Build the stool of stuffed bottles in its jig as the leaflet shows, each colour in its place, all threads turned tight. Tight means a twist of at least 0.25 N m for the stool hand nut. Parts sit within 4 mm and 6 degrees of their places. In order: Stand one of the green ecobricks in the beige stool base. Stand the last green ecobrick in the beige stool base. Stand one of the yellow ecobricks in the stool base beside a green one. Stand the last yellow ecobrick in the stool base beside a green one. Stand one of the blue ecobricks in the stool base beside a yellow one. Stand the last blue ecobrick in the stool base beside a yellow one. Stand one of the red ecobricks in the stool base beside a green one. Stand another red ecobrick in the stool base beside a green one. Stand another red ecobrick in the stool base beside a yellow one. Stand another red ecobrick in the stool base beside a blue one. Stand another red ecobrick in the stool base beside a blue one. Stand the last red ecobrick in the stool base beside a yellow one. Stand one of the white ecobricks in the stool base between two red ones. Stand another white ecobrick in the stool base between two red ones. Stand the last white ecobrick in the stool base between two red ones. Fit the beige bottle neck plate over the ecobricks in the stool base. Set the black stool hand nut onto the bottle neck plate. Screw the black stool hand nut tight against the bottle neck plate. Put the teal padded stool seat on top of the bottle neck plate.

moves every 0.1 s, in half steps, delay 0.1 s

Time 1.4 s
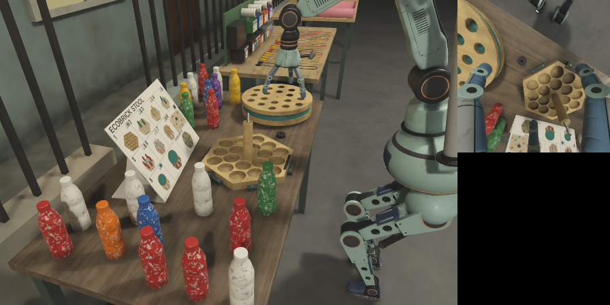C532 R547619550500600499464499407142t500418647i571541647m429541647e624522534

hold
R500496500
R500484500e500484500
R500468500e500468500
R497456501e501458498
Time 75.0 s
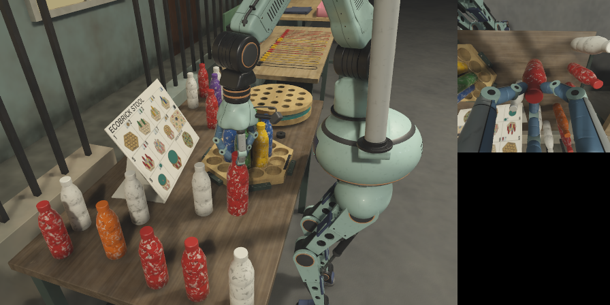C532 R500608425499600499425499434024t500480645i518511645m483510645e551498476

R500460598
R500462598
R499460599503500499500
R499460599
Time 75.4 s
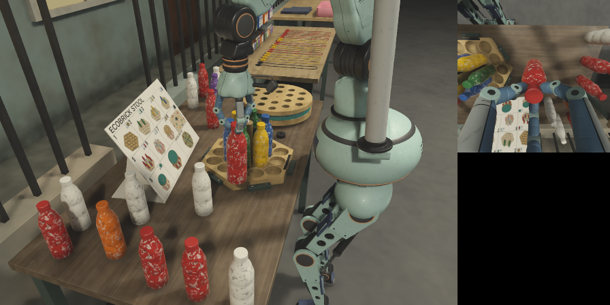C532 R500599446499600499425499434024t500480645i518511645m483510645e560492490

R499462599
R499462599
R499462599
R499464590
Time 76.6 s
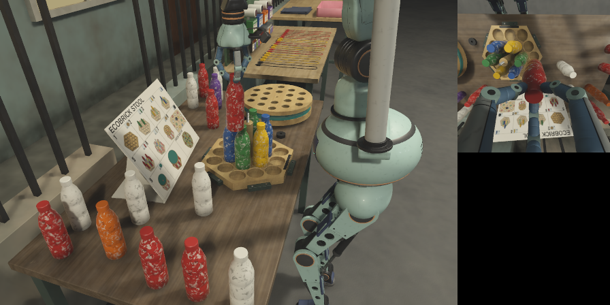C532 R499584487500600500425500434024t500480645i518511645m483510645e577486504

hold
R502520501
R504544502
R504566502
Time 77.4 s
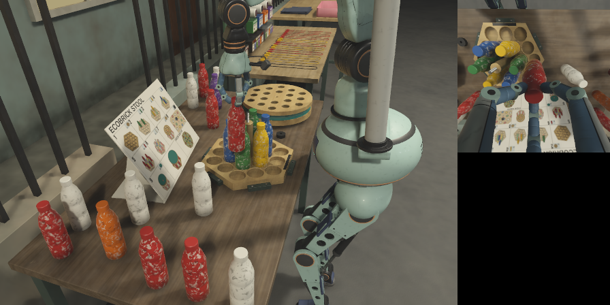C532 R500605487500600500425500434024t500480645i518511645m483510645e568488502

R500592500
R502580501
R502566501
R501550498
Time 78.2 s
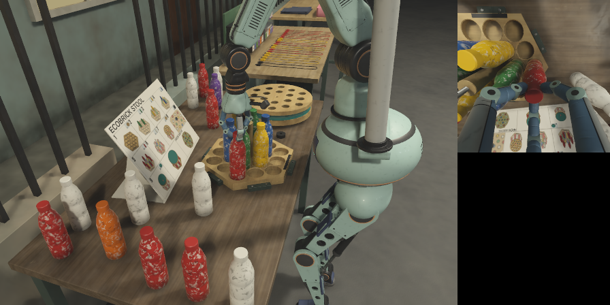C532 R500633487500600501425500434024t500480645i518511645m483510645e546497499

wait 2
R500500500t500511494i487492493m513493493
Rt500504498i495497498m505497498
Rt500499500i501500500m499500500
Rt500497500i503502500m497501500
Rt500497500m498501500
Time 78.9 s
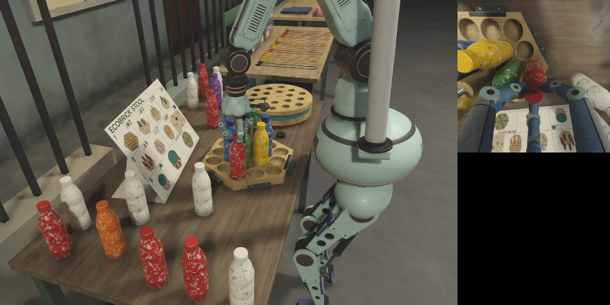C532 R500634487500600501425500434027t500478646i519511645m482510645e545498498

hold
Ri501500500
Ri499500500
R500498500
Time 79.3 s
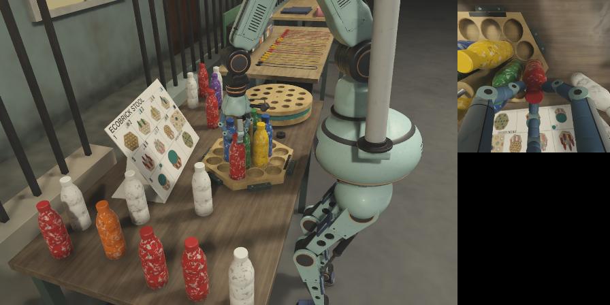C532 R500634487500600501425500434031t500476645i521512645m481511645e545498498

hold
hold
hold
R500474500t500493501i507503501m493504501
R500448500t500492501i508504501m492505501
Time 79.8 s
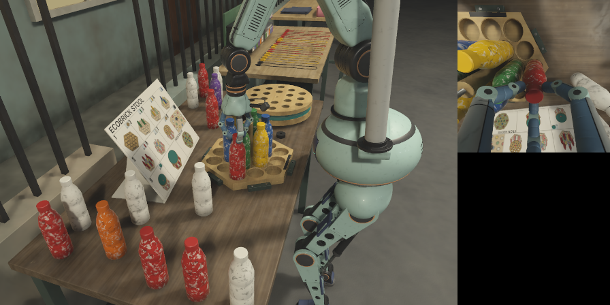C532 R500634487500600501425500434030t500476645i520512645m480511645e545498498

R502428501
R500422500t500496500i504502501m495503500
R500436500t500498500i502501501
R500460500
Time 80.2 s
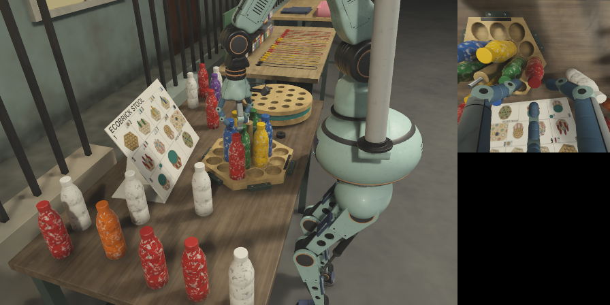C532 R500619487500600500425500434047t500468646i527516646m473516646e556492500

R498480499
hold
hold
hold
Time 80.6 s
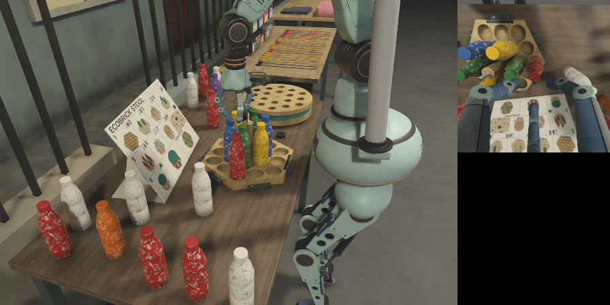C532 R500614487500600500425500434049t500467646i528517647m471517646e560491501

B500499500
B500495500
B500491500
B500486500
B500481500
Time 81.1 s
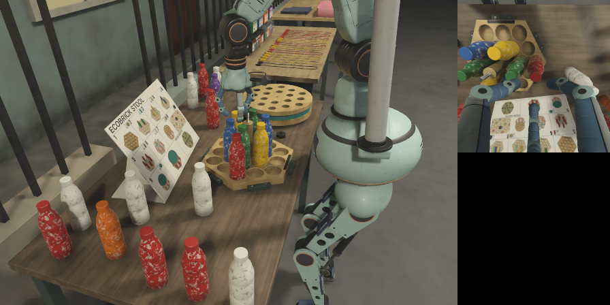C532 R501614489500600501425500434050t500467646i528517647m471517646e561491503

B500477500
B500474500
B501471500
B501468500
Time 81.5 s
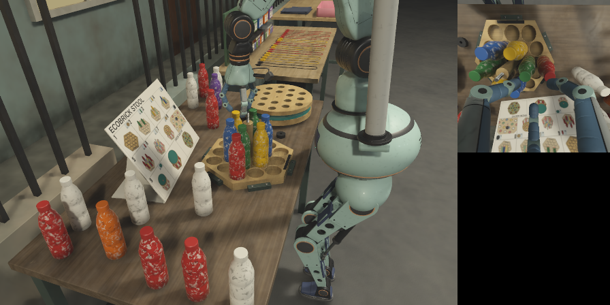C532 R504614498500600500425500434050t500467646i528517647m471517646e564491512

B500466500
B500465500
B500463500
B500463500
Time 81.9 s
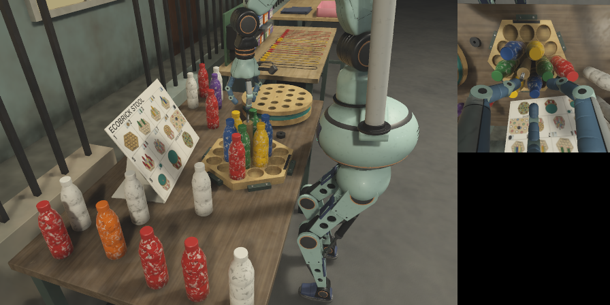C532 R508614512500600500425500434050t500467646i528517647m471517646e568491526

B500464500
B501464500
R500500500 B501466500
B500469500
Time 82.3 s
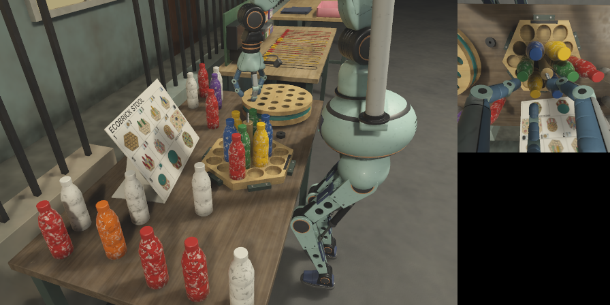C532 R514614527500600500425500434050t500467646i528517647m471517646e574491541

B500472500
B500474500
B500478500
B500483500
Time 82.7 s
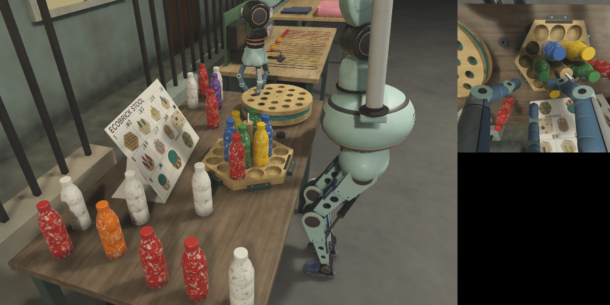C532 R518614540500600500425500434050t500467646i528517647m471517646e578491554

B500487500
B500491500
hold
hold
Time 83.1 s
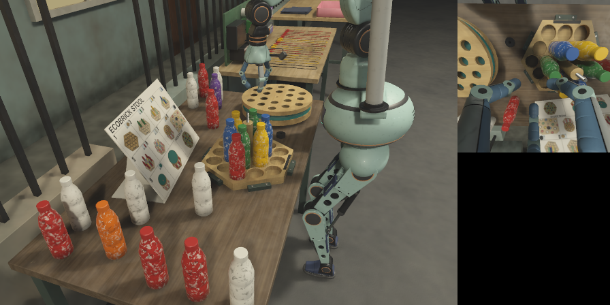C532 R520614546500600500425500434050t500467646i528517647m471517646e580491559

hold
hold
hold
R483504518
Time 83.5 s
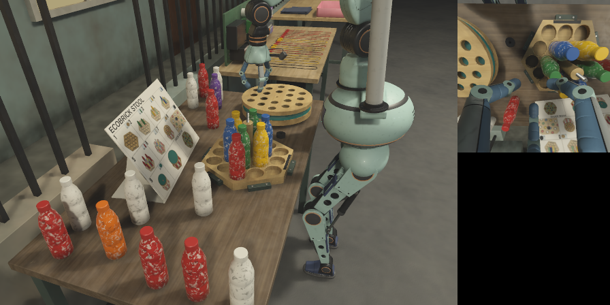C532 R520614545500600500425500434050t500467646i528517647m471517646e580491559

R462510536
R445514552
R433518566
R426520574
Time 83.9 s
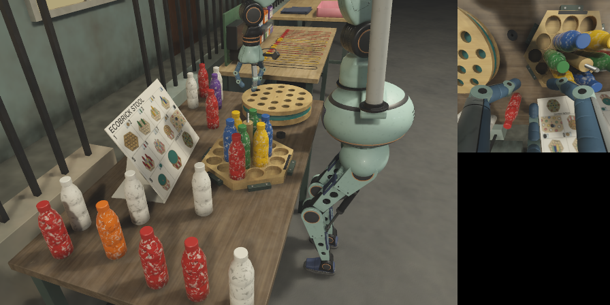C532 R513615552500600500425500434050t500467646i528517647m471517646e574493561

R426520574
R424518573
R424518573
R425520575
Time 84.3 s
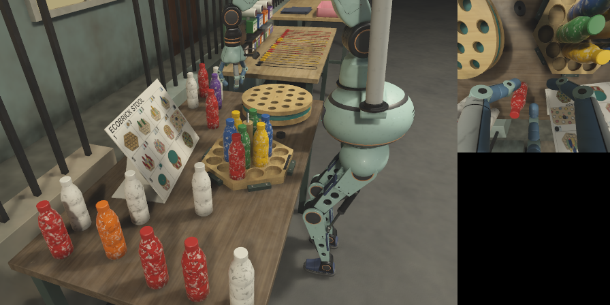C532 R496619568500600500425500434050t500467646i528517647m471517646e561500566

R427520572
R433518566
R442516557
R458510541
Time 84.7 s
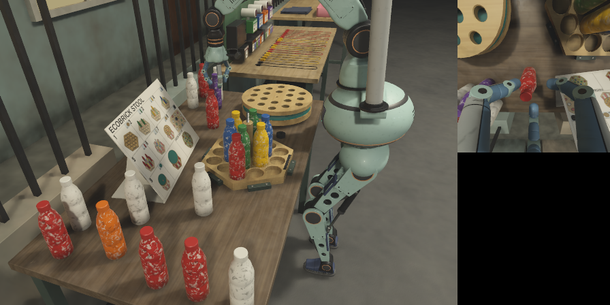C532 R480624584500600500425500434050t500467646i528517647m471517646e549511573

R471506528
R485504515
hold
hold
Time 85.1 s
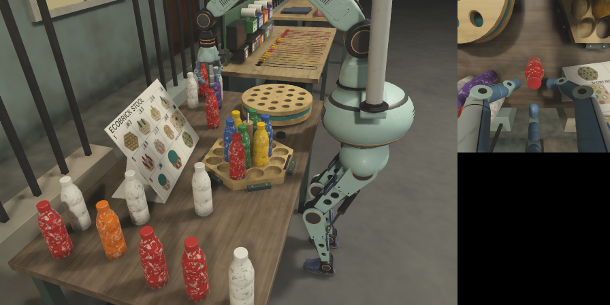C532 R473625591500600500425500434050t500467646i528517647m471517646e544516576

hold
hold
R499516497
R497532496t500504500i496497500m504498500
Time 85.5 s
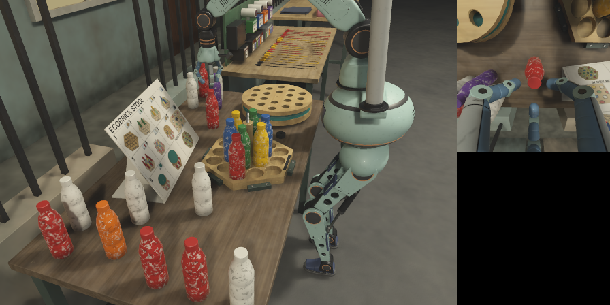C532 R473625591500600500425500434050t500467646i528517647m471517646e544516576

R499540497
R498540499t500506500i496497500m508495500
R500534500t500504500i496497500m503498500
R500526500t500504500i496498500m503498500
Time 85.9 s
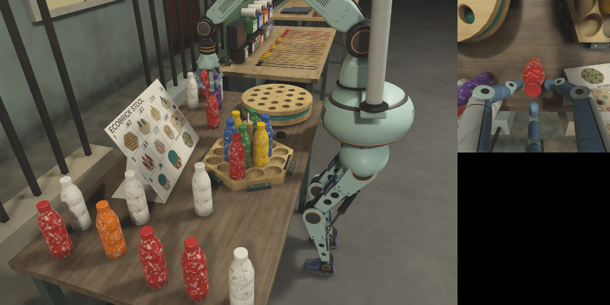C532 R473633590500600500425500434041t500471646i525514647m475515646e541520577

Rt500502500i498499500
R500504500t500504499i494497498m506496498
Rt500504500i496498500m503498500
Ri496498500m503498500
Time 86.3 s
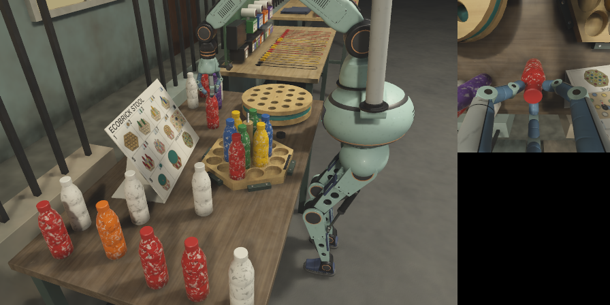C532 R473637590500600500425500434033t500475646i521512646m479512646e540521577

Rt500501501i497499501m502499501
Rt500498500i496498500
R500500500t500503499i496498498m503498499
Rt500511496i489493494m511494495
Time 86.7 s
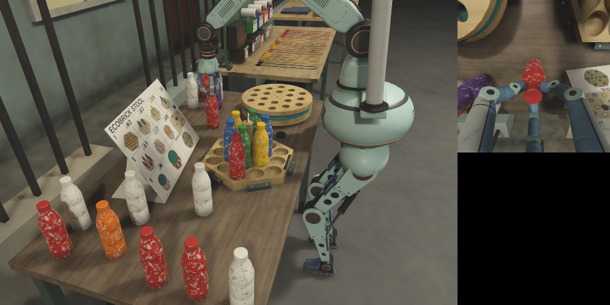C532 R473637590500600500425500434027t500476647i517510647m481511647e540521577

Rt500517493i481489488m519489489
Rt500517492i480488488m521489488
Rm520488488
hold
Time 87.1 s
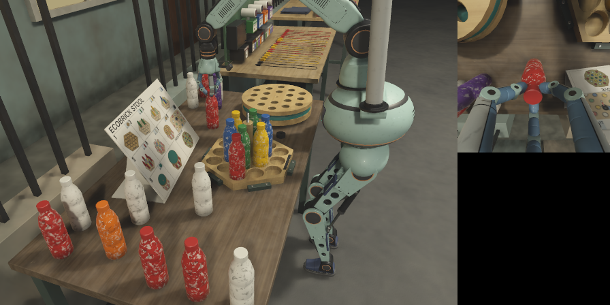C532 R473637590500600500425500434023t500479646i516509646m483511646e540522577

hold
R500474500
R501446498
R509422491
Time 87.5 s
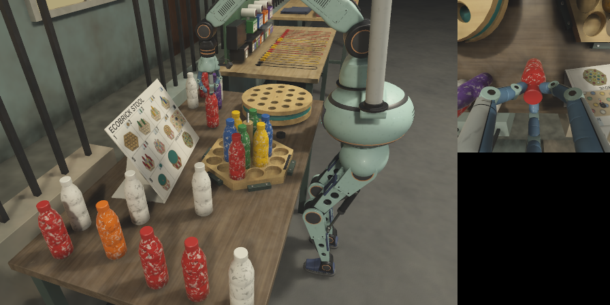C532 R473633590500600500425500434023t500479646i516509646m483511646e541521577

R518408483
R532404470
R545412459
R555426448
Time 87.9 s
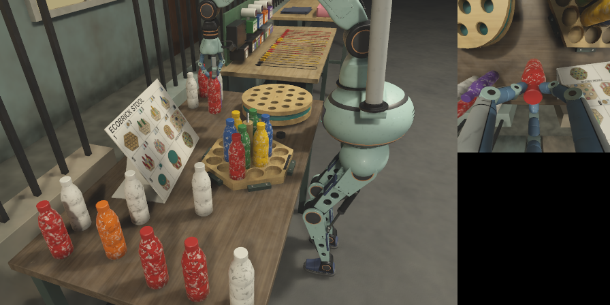C532 R478614585499600500425500434023t500479646i516509646m483510646e550510573

R563440443
R568448437i480490489
R569454435
R572454434
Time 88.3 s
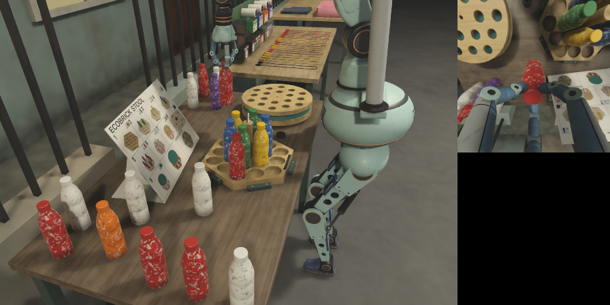C532 R492601572499600501425500434023t500479646i516510646m483510646e566498567

R571454436
R569454435496500498500
R569456435
R565458439
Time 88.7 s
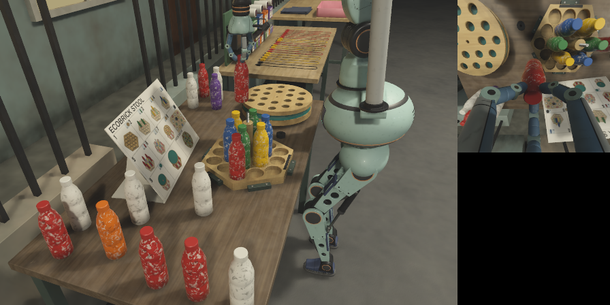C532 R508591558499600500425499434023t500479646i516510646m482510646e583490563

R555462448
R539472462
R525482475
R512492486
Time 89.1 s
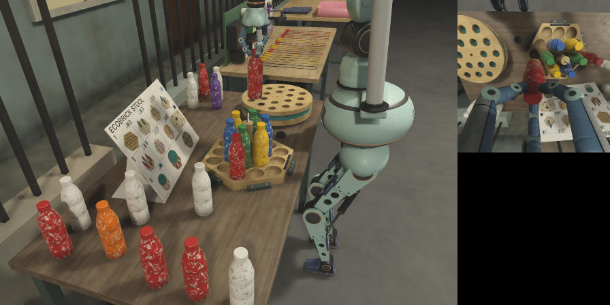C532 R519584548499600500425499434023t500479646i516510646m482510646e596486563

hold
R500500500
hold
hold
R502520501
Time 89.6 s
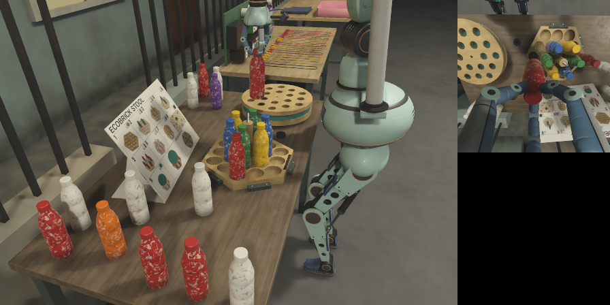C532 R520583547500600499425499434023t500479646i516510646m482510646e598486563

R502544501
R502566501503500499500
R504582502
R502592501
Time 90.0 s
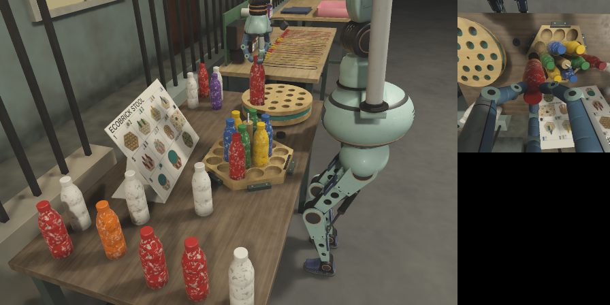C532 R520592547500600500425500434023t500480646i516510646m482510646e594487562

R502594501
R500594500
R500592500
R502580501
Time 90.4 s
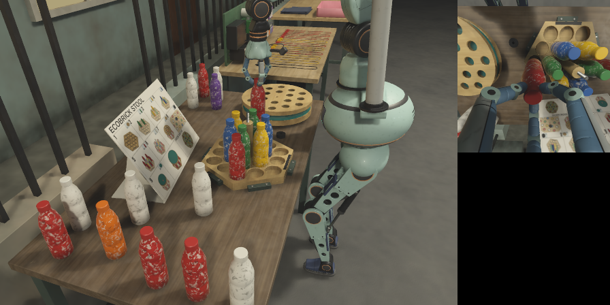C532 R521613548501600501425501434023t500480646i515510646m482510646e581490560

R502564501499500502500i481490489m520489488
R503550499
R500540500
R500532500
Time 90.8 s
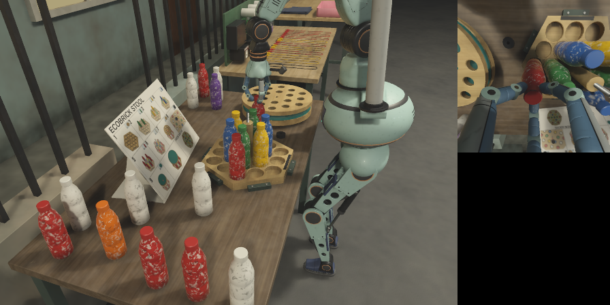C532 R521629548500600500425500434023t500480646i516510646m483511646e569495558

R500524500
R501514498
hold
hold
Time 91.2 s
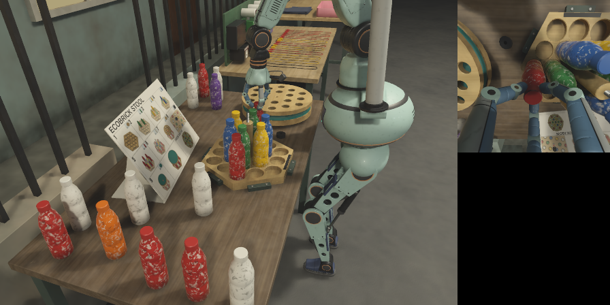C532 R521634548500600500425500434023t500480646i516510646m483511646e565498558

hold
Rt500512495i485493493m515492492
Rt500504499i495497498m505497498
Rt500499500i501500500m499500500
Rt500497500i503501500m498501500
Rt500496500i503502500m497502500
hold
Rt500499500
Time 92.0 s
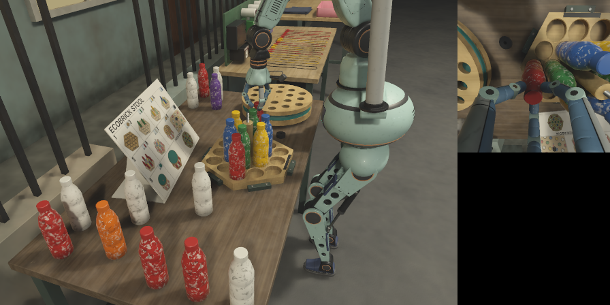C532 R521634547500600500425500434029t500477646i518511646m480512646e565498558

Rt500499500i503501500m499500500
Rt500499500i503501500m498500500
Rt500498500i503501500
Ri502501500
R499498502
hold
R500500500
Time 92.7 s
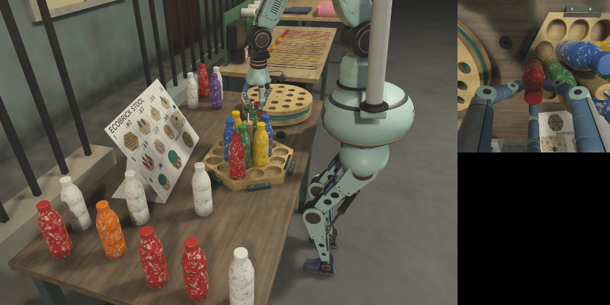C532 R521634548500600500425500434037t500473646i522513646m477513646e565498558

Ri501500500
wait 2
R498474504t500494500i505503500m494503500
R495450509
R491446525
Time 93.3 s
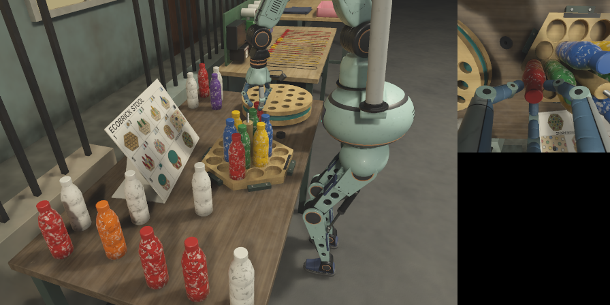C532 R520632548500600500425500434039t500472646i524514646m476513646e567497558

R484456539500498500500
R478474545503488499500
R477490551506476501500
R467498569508472502500
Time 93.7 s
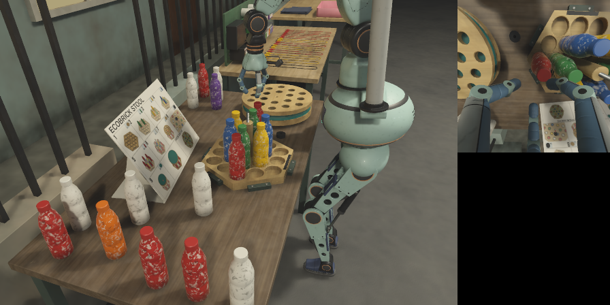C532 R517623555500600501427500431049t500467646i528516646m471516646e573494561

R460500587508472502500
R456500599510472503500
R454502602510472503500
R455502601510472503500
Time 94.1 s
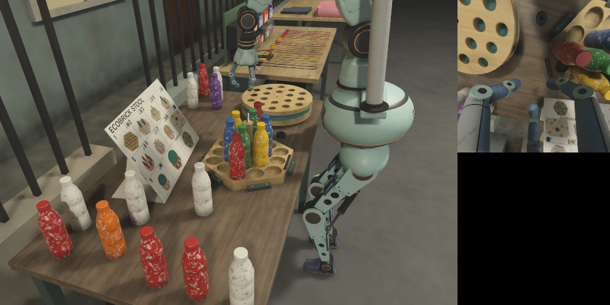C532 R509622573498600506444503417049t500467646i528516646m471516646e569496567

R455502601510472503500
R454500602510472503500
R455500601510472503500
R455502601510470503500
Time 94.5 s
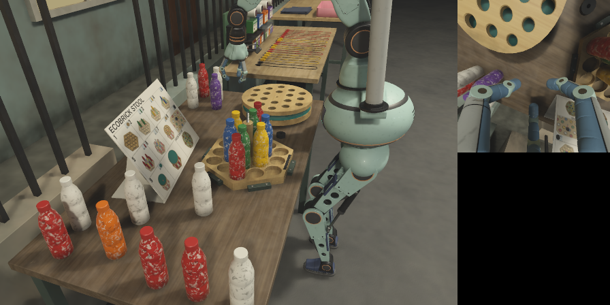C532 R499622596494599511463508408049t500467646i528516646m471516646e563500574

R453502600510470503500
R453502600508472502500
R455502601508472502500
R454502602510472503500
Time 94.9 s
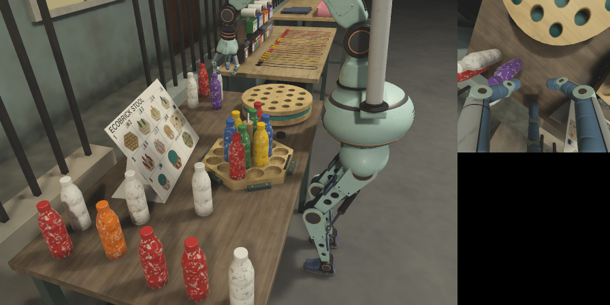C532 R488623618490598514484513402049t500467646i528516646m471516646e557507583

R454500602510472503500
R456500599510472503500
R455502601510472503500
R454502602510472503500
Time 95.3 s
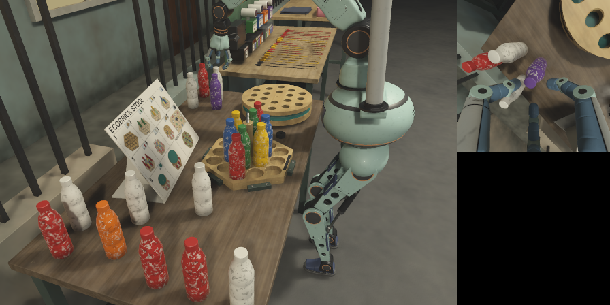C532 R478623640485597518505518402049t500467646i528516646m471516646e551516593

R453502600509472505500
R456502594507472504500
R460504587507474504500
R465506572507478504500
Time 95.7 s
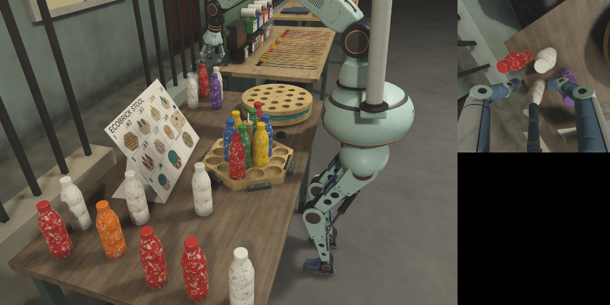C532 R468623662480596519526524406049t500467646i528516646m471516646e546529605

R473508558508482502500
R481512544505486503500
R486516531504492502500
R491512516502496501500
